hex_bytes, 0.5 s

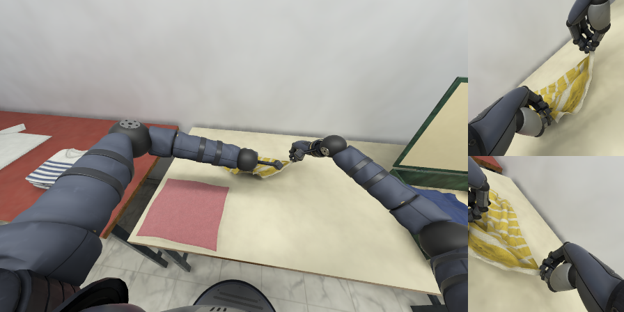R 274 516 489, 0 100 10, -26 -9 96, 0, tips 17 47 121, 22 57 126, 4 54 124, -13 51 122, -28 53 110. L 76 531 447, 2 100 9, -21 9 -97, 0, tips 16 -45 122, 20 -58 124, 4 -59 125, -13 -55 122, -27 -57 109. Base. Head 10 45. Camera 614, 0 71 71, 100 0 0

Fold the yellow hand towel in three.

7C97C56D37FA7CE829FFF8008008008008008007FD7F17F78008008008008008007E67A96718287E7871FFF800800800800800800800800800800800800800800800800800800800800
